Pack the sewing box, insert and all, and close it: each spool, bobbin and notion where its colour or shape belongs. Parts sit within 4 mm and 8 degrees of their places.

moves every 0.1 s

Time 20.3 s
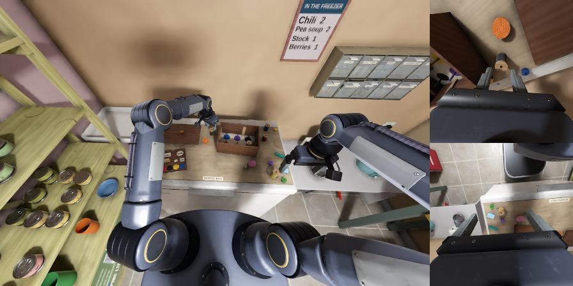C553 R570624305500600500400500504110e574539231 L490668402517597520422500563042e448577328 E502553

hold
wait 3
L500499499
L501499499
hold
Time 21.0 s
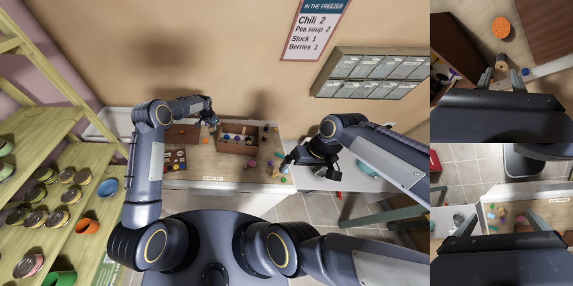C553 R570624305500600500400500504110e574539231 L490668402516597520422500563042e448577328 E502553

hold
hold
L499506498
L498513498
L498518498
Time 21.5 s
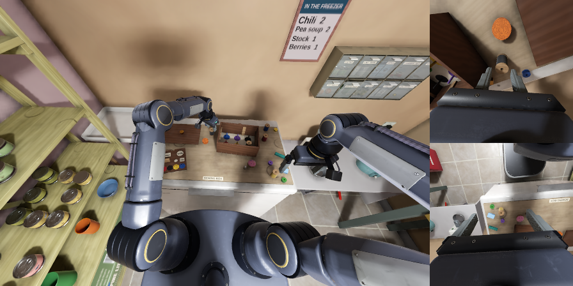C553 R570624305500600500400500504110e574539231 L490670402516597520422500563042e448578329 E502553

L499517499
L499513499
L499508499
L499503499
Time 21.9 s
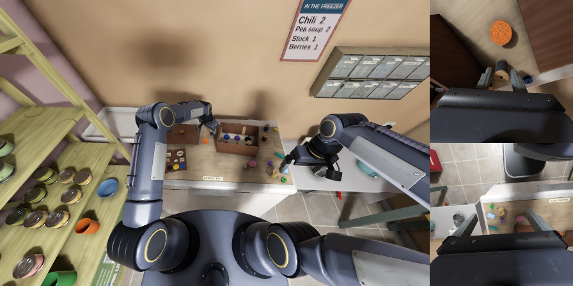C553 R570624305500600500400500504110e574539231 L490677402516597520422500563042e448581330 E502553

hold
hold
L499499499501500500485
hold
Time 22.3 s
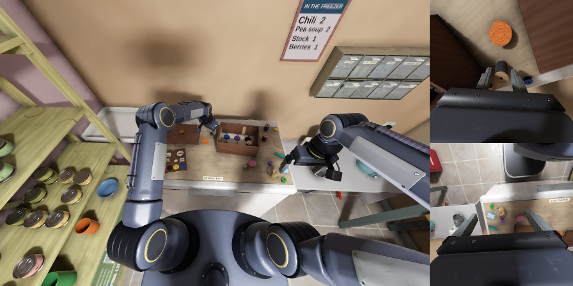C553 R570624305500600500400500504110e574539231 L490677402516597520422500563042e448581330 E502553

hold
hold
hold
hold
L500498499
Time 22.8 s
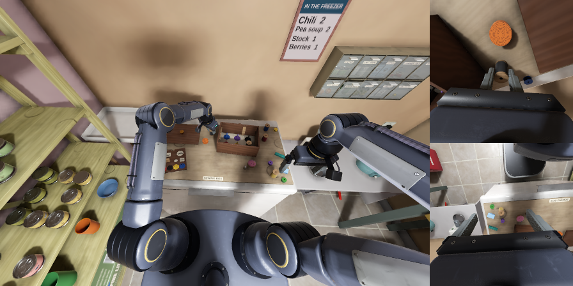C553 R570624305500600500400500504110e574539231 L490677402516596521422500563031e448581330 E502553

L500491499
L501481499
L504466498
L507454497
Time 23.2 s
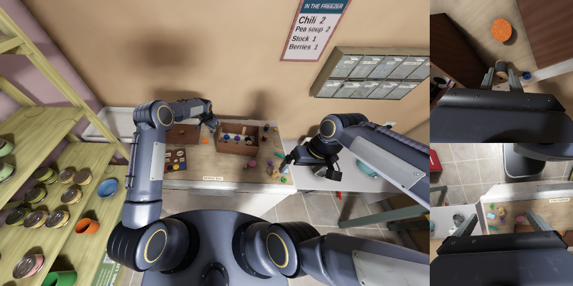C553 R570624305500600500400500504110e574539231 L490672402516596521422500563031e448577328 E502553

L509448497
L511451496
L520464495
L531475492
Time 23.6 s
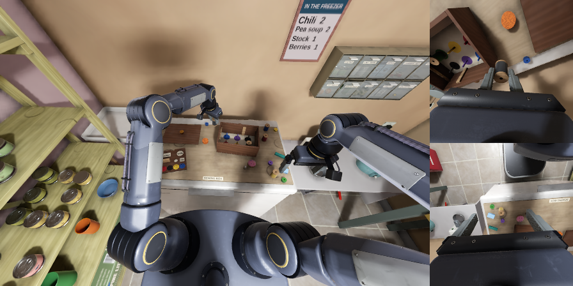C553 R570624305500600500400500504110e574539231 L495653401516596521422500563031e450569323 E502553

L544488489
L552495488
L554500487
L556500487
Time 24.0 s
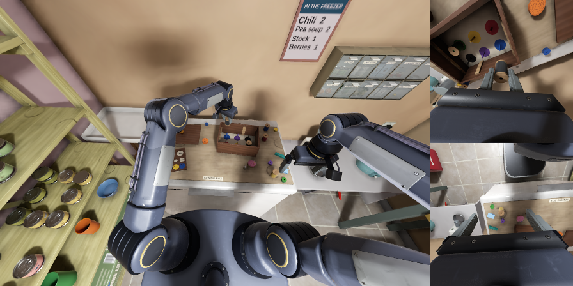C553 R570624305500600500400500504110e574539231 L516648396516597521422500563031e463571322 E502553

L554501487
L554502487
L550503488
L542504490
